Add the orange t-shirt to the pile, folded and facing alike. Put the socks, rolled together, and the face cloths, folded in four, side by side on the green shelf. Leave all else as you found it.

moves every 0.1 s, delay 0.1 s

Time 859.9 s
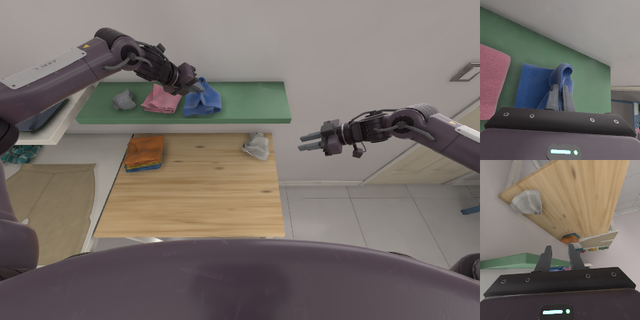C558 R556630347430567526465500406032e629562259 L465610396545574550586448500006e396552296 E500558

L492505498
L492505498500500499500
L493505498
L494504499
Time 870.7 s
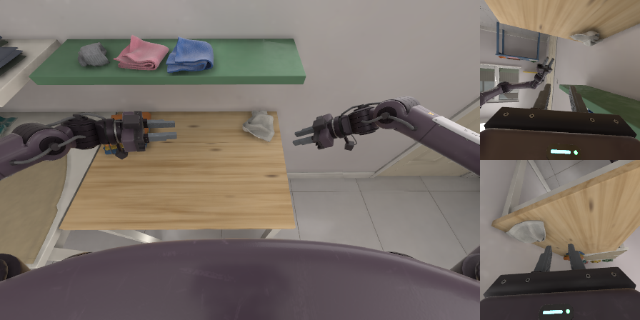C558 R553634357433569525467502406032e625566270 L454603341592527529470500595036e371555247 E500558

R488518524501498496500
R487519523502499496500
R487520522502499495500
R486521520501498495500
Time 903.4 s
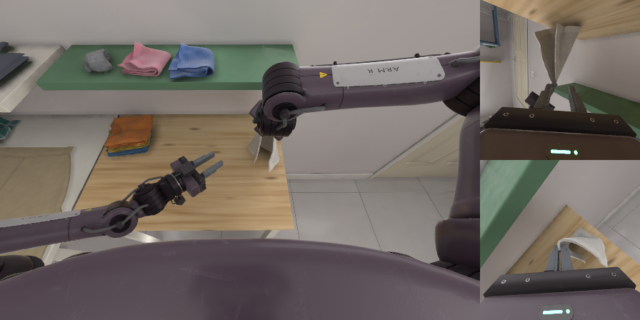C558 R523610357504572569574544450003e590538305 L484622327574514566434500575033e375572255 E500558

R501482499e500483500 Le505493505
R501480499e500482500 L500501499e505492506
R501480498e500482500 Le506493506
R500479498e500481500 Le506493505
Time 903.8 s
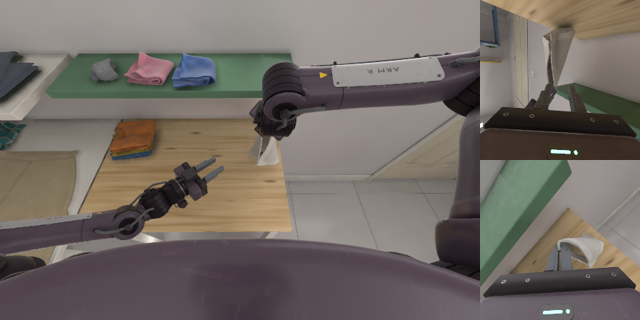C558 R523610357504572569574544449003e590539305 L484630327574514566434500575033e377577257 E500558

R500478499e500481500 Le506493505
R501477499e501481500 Le506493505
R501478499e501481500 Le506493504
R501480498e500481500 L501499499e507493504
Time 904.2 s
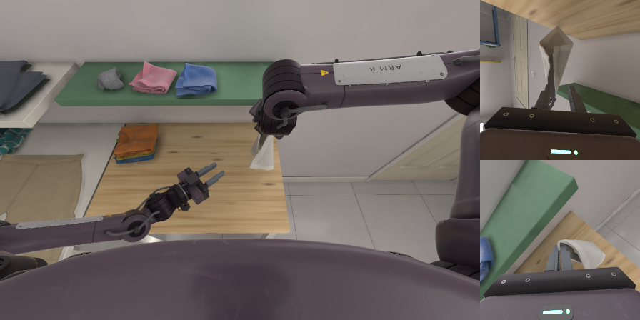C558 R523609357504572569574544450003e590538305 L484639327574514566434500575033e379582259 E500558

R501481498e500482500 Le507492504
R501480499e501482500 Le508492504
R501480499e500481500 Le508492504
R501481498e500481500 Le508492504
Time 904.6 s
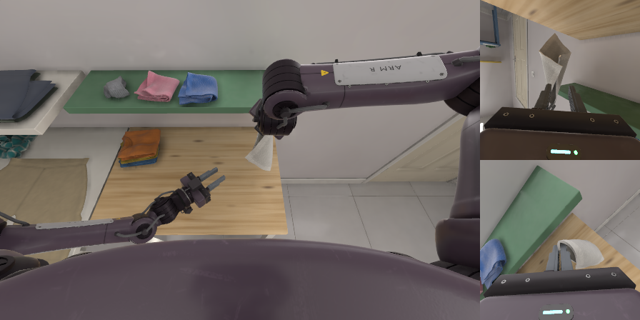C558 R523609357504572569574544450003e590538305 L484647327574514566434500575033e382587260 E500558

R501483498e500483500 L501499498e508492504
R501485499e500484501 Le508492503
R501486499e500486501 Le508494502
R500488498e500489500 Le506496502
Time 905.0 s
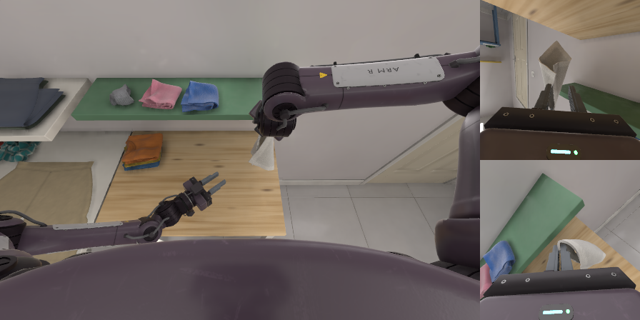C558 R523610357504572569574544449003e590539305 L484656327574514566434500575033e385592261 E500558

R500491498e500492500 L501499499e504497502
R501492499e501494500 Le503498502
R501494499e500495500
Re501499500
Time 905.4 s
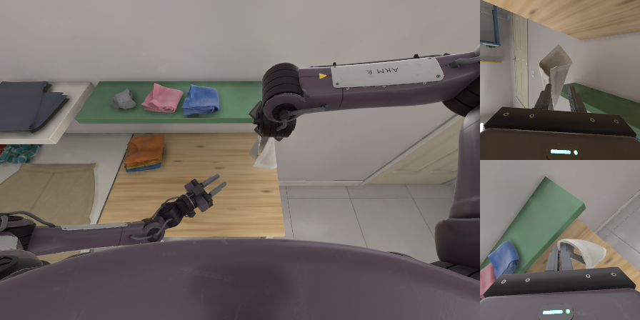C558 R523610356504572569574544449003e590538305 L485659327574514566434500575033e387593261 E500558

hold
hold
hold
hold
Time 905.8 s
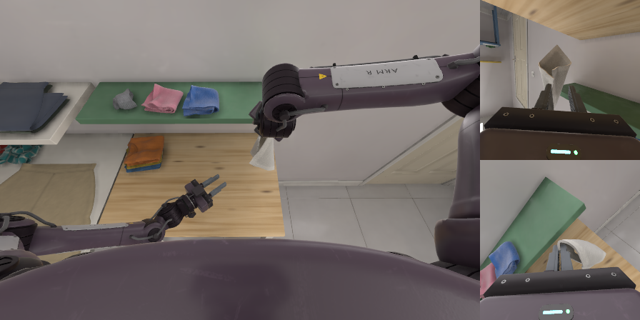C558 R523611356504572569574544450003e590538305 L484660327574514566434500575033e387593261 E500558

hold
hold
hold
hold
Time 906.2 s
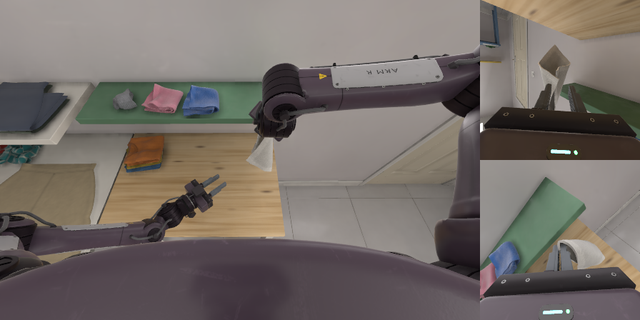C558 R523611356504572569574544450003e590538305 L484660327574514566434500575033e387593261 E500558

hold
hold
hold
hold
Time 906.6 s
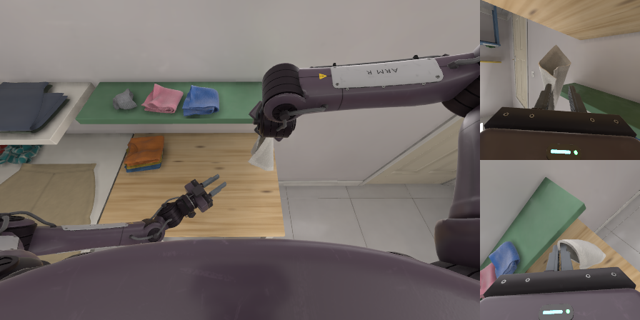C558 R523611356504572569574544450003e590538305 L484660327574514566434500575033e387593261 E500558

hold
hold
hold
hold
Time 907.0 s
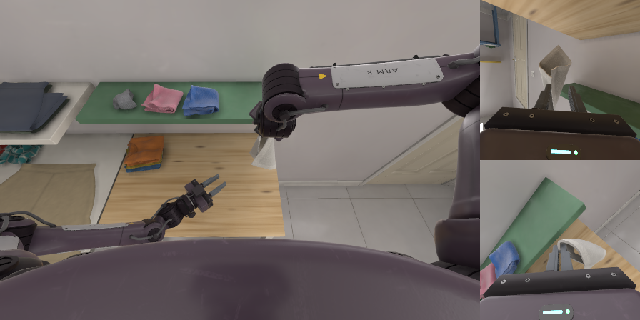C558 R523611356504572569574544450003e590538305 L484660327574514566434500575033e387593261 E500558

hold
hold
hold
hold
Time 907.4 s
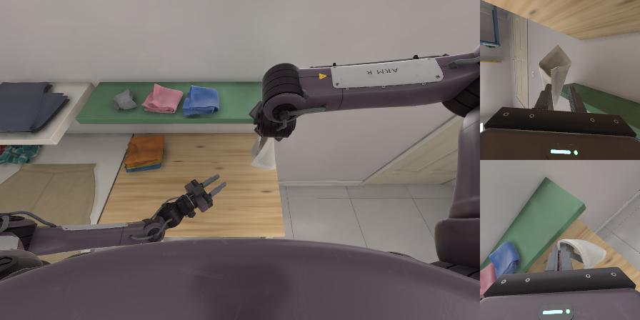C558 R523611356504572569574544450003e590538305 L484660327574514566434500575033e387593261 E500558

hold
hold
hold
hold
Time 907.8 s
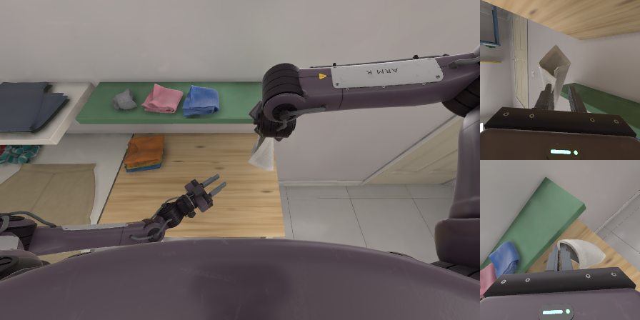C558 R523611356504572569574544450003e590538305 L484660327574514566434500575033e387593261 E500558

hold
hold
L504499499500497500493
L508500499500495500500
L511501499500494499500
